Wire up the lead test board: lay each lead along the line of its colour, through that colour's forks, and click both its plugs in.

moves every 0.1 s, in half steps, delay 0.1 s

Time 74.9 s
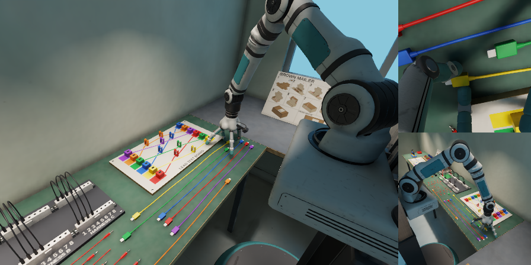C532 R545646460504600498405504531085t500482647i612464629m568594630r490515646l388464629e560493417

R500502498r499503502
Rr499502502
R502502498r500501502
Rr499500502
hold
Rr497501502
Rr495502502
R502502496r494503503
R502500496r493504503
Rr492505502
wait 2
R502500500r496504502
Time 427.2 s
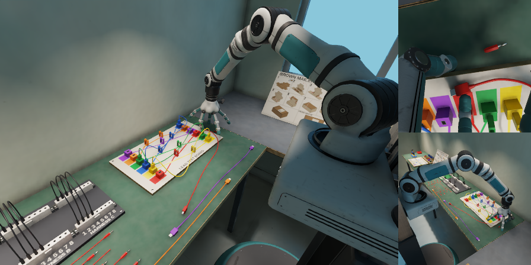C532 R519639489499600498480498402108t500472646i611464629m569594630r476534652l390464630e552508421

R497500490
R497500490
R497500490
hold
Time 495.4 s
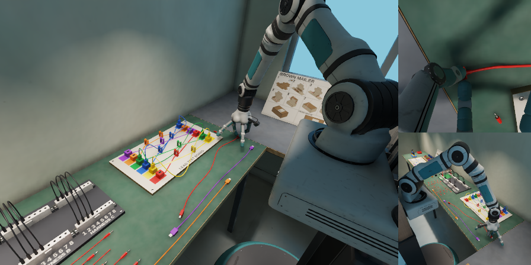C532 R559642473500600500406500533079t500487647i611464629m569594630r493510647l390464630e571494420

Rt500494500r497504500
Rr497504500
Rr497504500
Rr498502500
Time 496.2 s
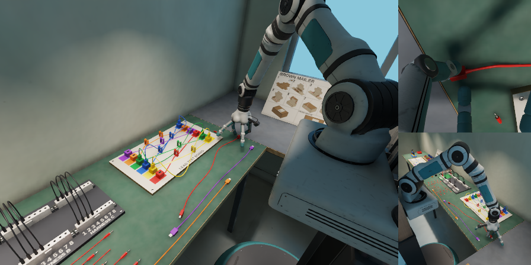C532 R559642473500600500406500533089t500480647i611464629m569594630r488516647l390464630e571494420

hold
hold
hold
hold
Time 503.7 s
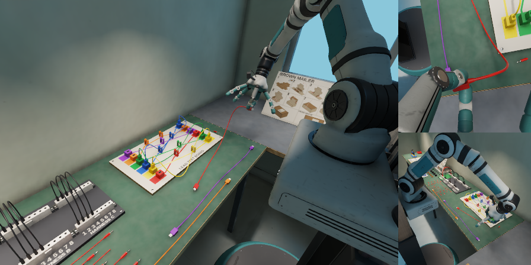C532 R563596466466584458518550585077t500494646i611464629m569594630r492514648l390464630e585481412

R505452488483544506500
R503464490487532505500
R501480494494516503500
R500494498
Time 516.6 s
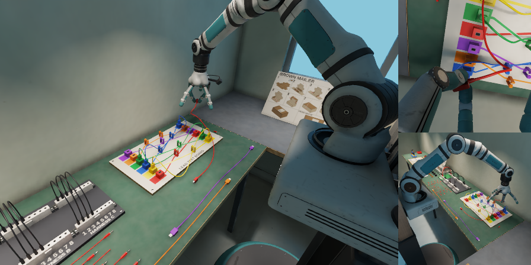C532 R502600480499600501401499485077t500494646i611464629m569594630r491514648l390464630e550486406

R465496450503554512500
R463500448503548512500
R467502452503532508500
R472502461502516504500
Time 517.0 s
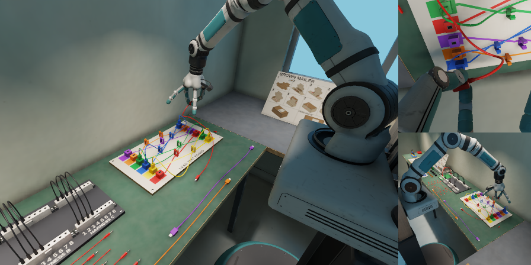C532 R494600469492599506403490522077t500494646i611464629m569594630r491514648l390464630e549480399

R482500476
hold
hold
hold
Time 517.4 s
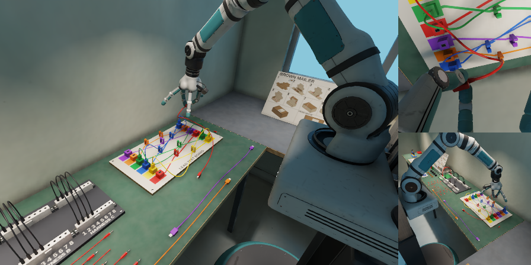C532 R490600465491599507404489526077t500494646i611464629m569594630r491514648l390464630e548478396

hold
hold
R515474493
R528448485
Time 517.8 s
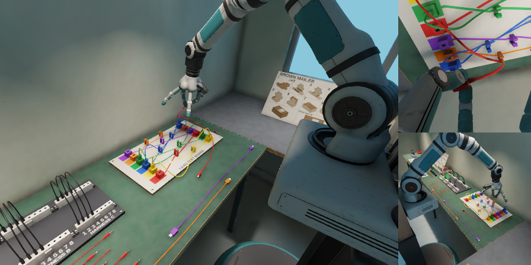C532 R491600465491599507404489526077t500494646i611464629m569594630r491514648l390464630e548478396

R537428476
R542420468
R538420460
R533426453
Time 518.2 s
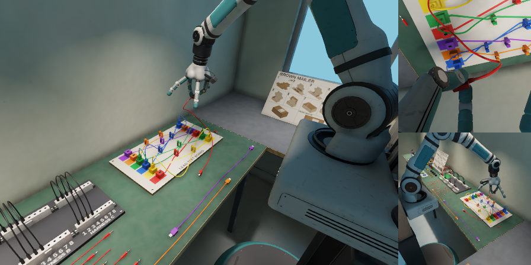C532 R499584460490599507404489526077t500494646i611464629m569594630r491514648l390464630e556468388

R526440459
R519456468
R510478481
hold
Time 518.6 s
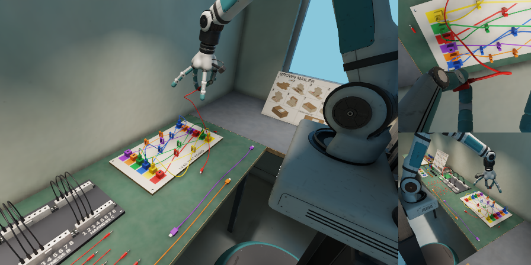C532 R503572452490599507404489526077t500494646i611464629m569594630r491514648l390464630e563460378

hold
R502498500
hold
hold
R504498500
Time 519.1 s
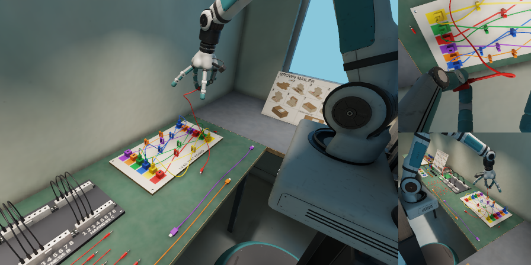C532 R503572451491599507404489526077t500494646i611464629m569594630r491514648l390464630e564460377

hold
hold
hold
R483516508
R462534516500502500500
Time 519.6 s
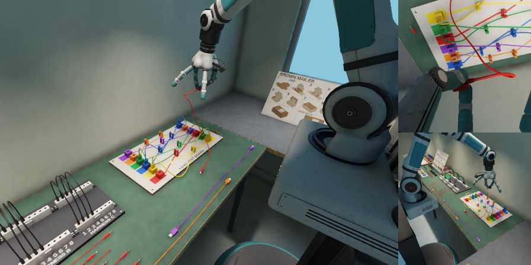C532 R504572451491599507404489526077t500494646i611464629m569594630r491514648l390464630e564460377

R443550524
R433558527500502500500
R431564529
R437566530500504500500
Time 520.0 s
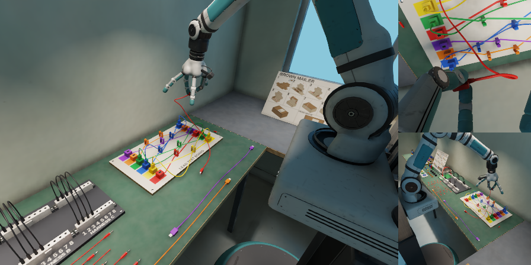C532 R492583456492599506404490527077t500494646i611464629m569594630r491514648l390464630e554468386

R453574529
R471584531502506500500
R494588534502506500500
R516586538500506500500
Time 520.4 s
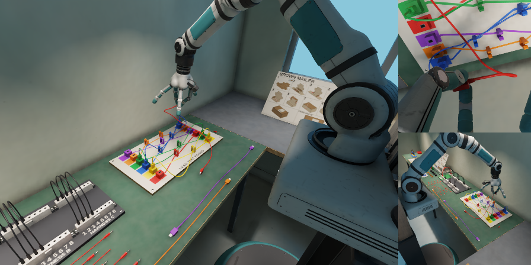C532 R481600463493600506405491531077t500494646i611464629m569594630r491514648l390464630e543481396

R539572546500506500500
R553556552500506500500
R552538546500504500500
R543524535500504500500
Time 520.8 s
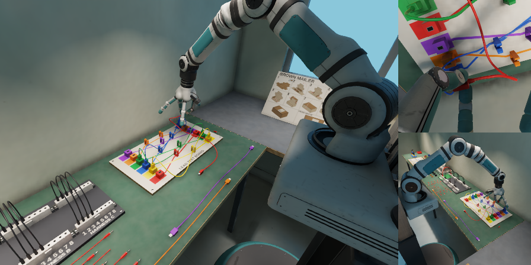C532 R488616473494600506407492535077t500494646i611464629m569594630r491514648l390464630e542492405

R524510519
hold
hold
hold
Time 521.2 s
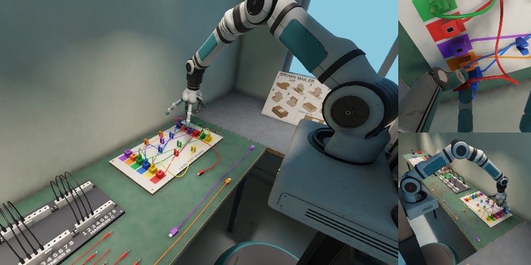C532 R493620478494600506407492537077t500494646i611464629m569594630r491514648l390464630e544495408

hold
hold
R515514506
R531532513
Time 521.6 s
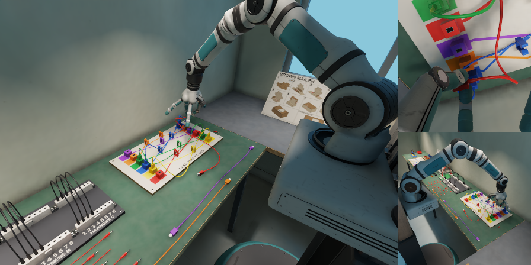C532 R493620478494600506407492537077t500494646i611464629m569594630r491514648l390464630e544494408

R536548518
R534554518
R523550510
R508538503
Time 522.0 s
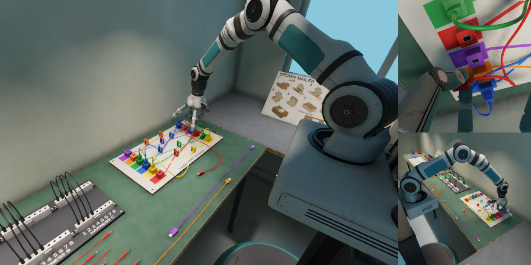C532 R500630482494600506407492537077t500494646i611464629m569594630r491514648l390464630e545500413

R502518498
R502504498
R502498498
hold
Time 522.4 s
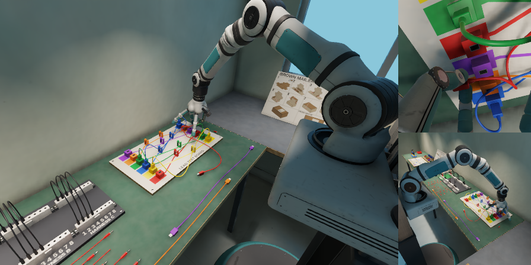C532 R501635482494600506407492537077t500494646i611464629m569594630r491514648l390464630e545503415

hold
hold
R500498498
hold
R500498498
R500498498
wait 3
R498508496502504502500r503495498
R499518492504506504500
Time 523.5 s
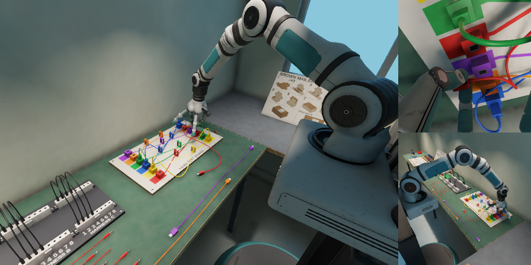C532 R501635482494600506407492537077t500494646i611464629m569594630r491514648l390464630e545503414

R499522494
R500518498r503495499
R500510500
R500504500t500503498r504494498
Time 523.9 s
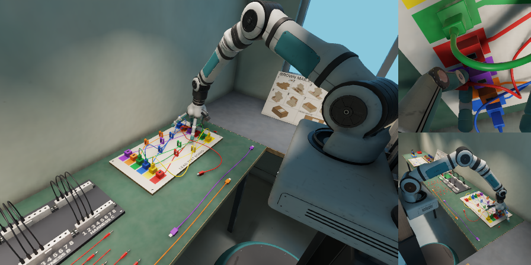C532 R500640481492599508408490539077t500495645i611464629m569594630r491515649l390464630e544505415

R502502498
R502502496
R502502498
hold
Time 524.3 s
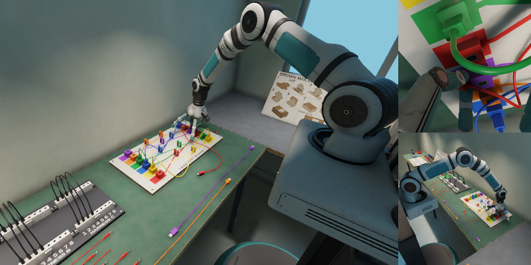C532 R500641481492599508408490539077t500495645i611464629m569594630r492515650l390464630e544506415

hold
R500498498
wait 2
R502490496511504513500
R504478496520506522500
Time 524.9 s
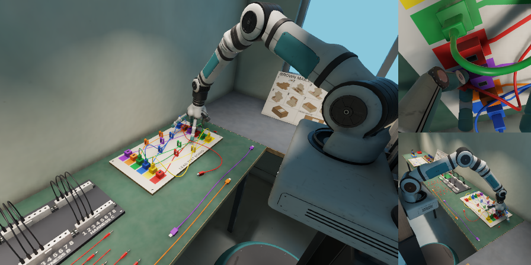C532 R500641481492599508408490539077t500495645i611464629m569594630r492515650l390464630e544506415

R505464494516504516500
R497460492
R478468478
R464480462
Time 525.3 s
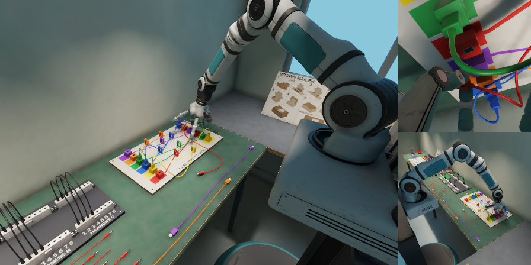C532 R500634481482597518411476540077t500495645i611464629m569594630r492515650l390464630e547497412

R460490458
R466496462
R475504473
R484510482
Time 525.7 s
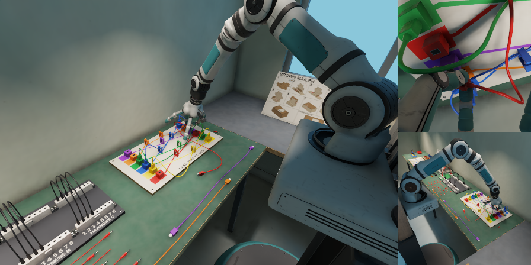C532 R492632472482597518411476540077t500495645i611464629m569594630r492515650l390464630e543494407

hold
hold
R502498500
hold
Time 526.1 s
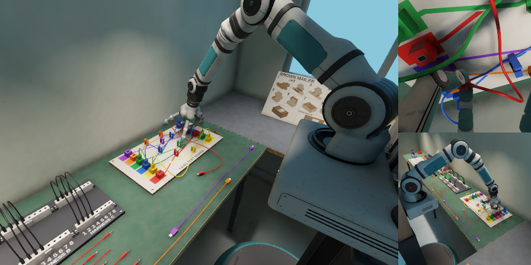C532 R490634470482597518411476540077t500495645i611464629m569594630r492515650l390464630e541495407

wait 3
R502500498r504495498
hold
R500500498
Rr503495499
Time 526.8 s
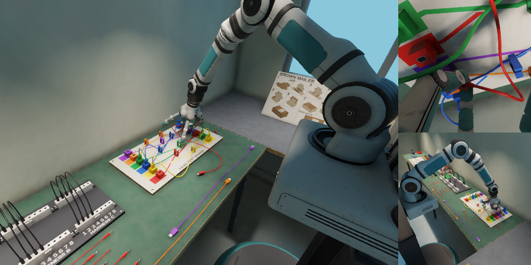C532 R490634470482597518411476540077t500495645i611464629m569594630r492515650l390464630e541495407

hold
R502498500
hold
Rt500496502r500500499
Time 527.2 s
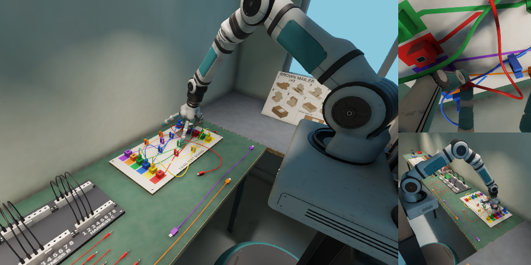C532 R489634470482597518411476540077t500495645i611464629m569594630r492515651l390464630e541495407

Rt500493504r500500499
Rt500491505r500499500
Rt500495503r500500501
Rt500502499
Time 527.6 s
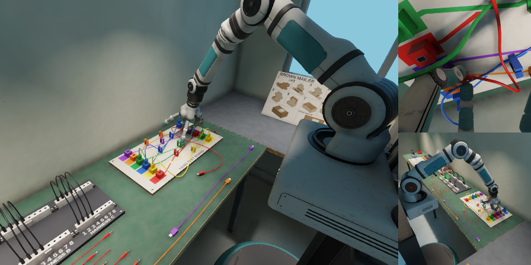C532 R490634470482597518411476540081t500488649i611464629m569594630r492515651l390464630e541495407

Rt500505497
hold
hold
Rt500501499
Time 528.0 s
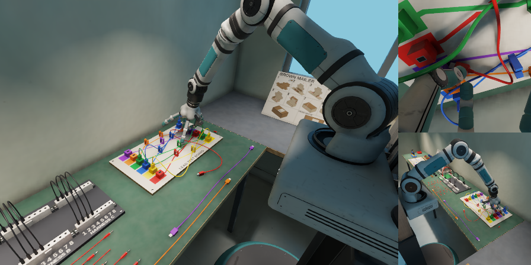C532 R490634470482597518411476540080t500491647i611464629m569594630r492515652l390464630e541495407

hold
hold
hold
hold
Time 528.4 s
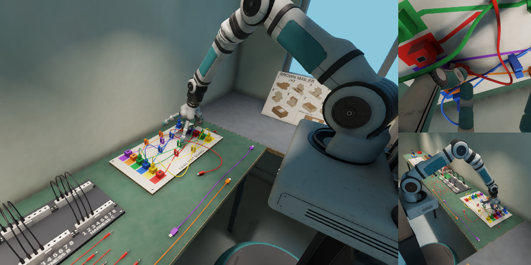C532 R490634470482597518411476540079t500492646i611464629m569594630r492515652l390464630e541495407

hold
hold
hold
hold
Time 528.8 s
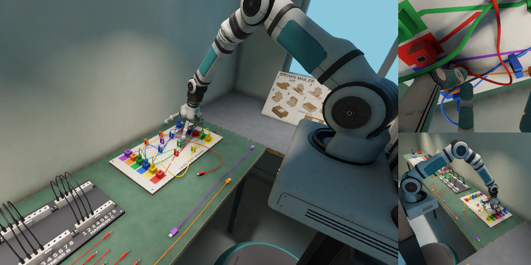C532 R490634470482597518411476540079t500492646i611464629m569594630r492515652l390464630e541495407

hold
hold
hold
hold
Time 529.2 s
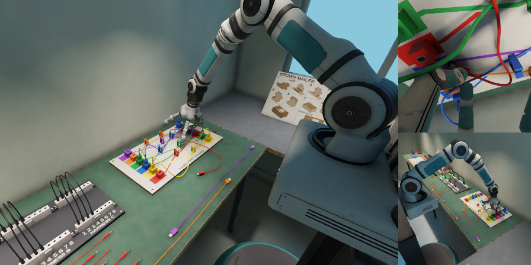C532 R490634470482597518411476540079t500492646i611464629m569594630r492515652l390464630e541495407

hold
hold
hold
hold
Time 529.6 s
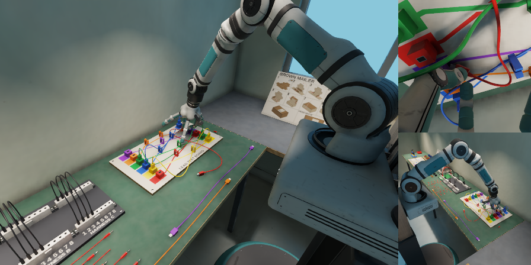C532 R490634470482597518411476540079t500492646i611464629m569594630r492515652l390464630e541495407

hold
hold
hold
hold
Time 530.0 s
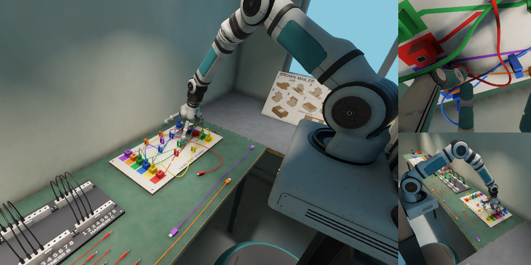C532 R490634470482597518411476540079t500492646i611464629m569594630r492515652l390464630e541495407

hold
hold
hold
hold
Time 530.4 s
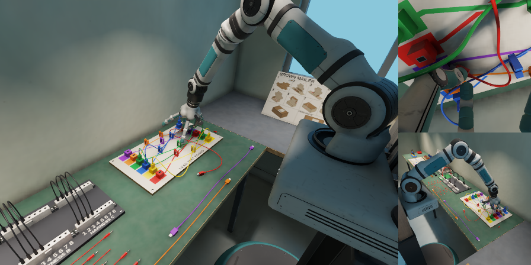C532 R490634470482597518411476540079t500492646i611464629m569594630r492515652l390464630e541495407

hold
hold
hold
hold
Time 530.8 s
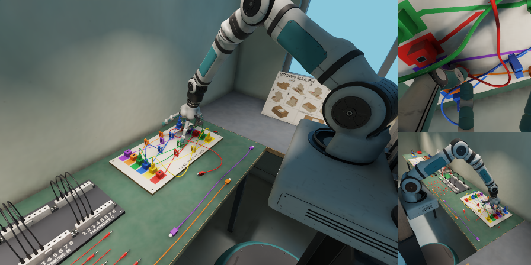C532 R490634470482597518411476540079t500492646i611464629m569594630r492515652l390464630e541495407

hold
hold
hold
hold
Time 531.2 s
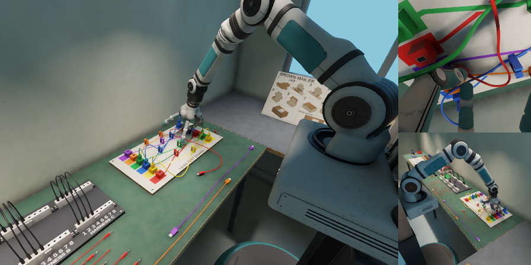C532 R490634470482597518411476540079t500492646i611464629m569594630r492515652l390464630e541495407

hold
hold
hold
hold
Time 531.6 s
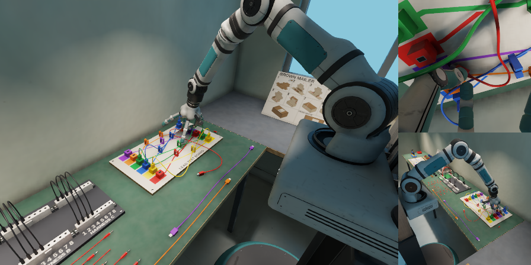C532 R490634470482597518411476540079t500492646i611464629m569594630r492515652l390464630e541495407

hold
hold
hold
hold
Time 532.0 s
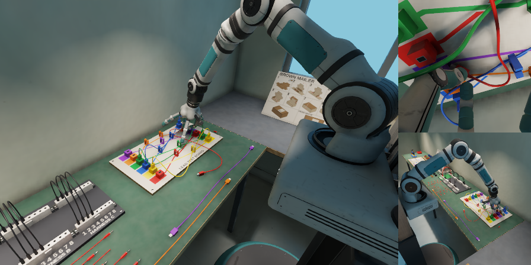C532 R490634470482597518411476540079t500492646i611464629m569594630r492515652l390464630e541495407

hold
hold
hold
hold
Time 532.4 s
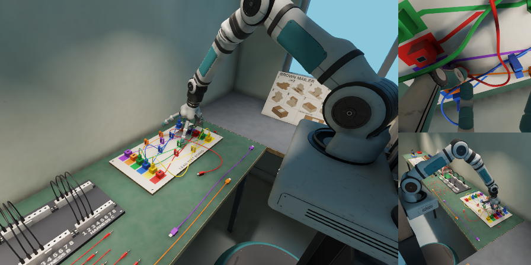C532 R490634470482597518411476540079t500492646i611464629m569594630r492515652l390464630e541495407

Rt500493500r495503501
hold
Rt500493499r495503500
Rt500493500r496504500
Rr496504500
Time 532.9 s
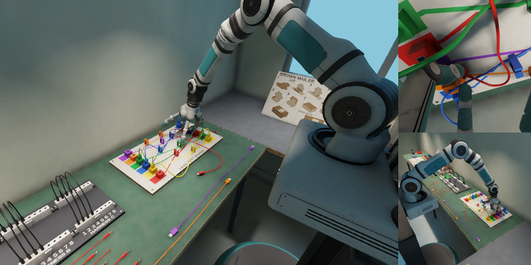C532 R490634470482597518411476540086t500485646i611464629m569594630r488518652l390464630e541495407

Rr497504500
hold
Rr500501499
Rr501499499
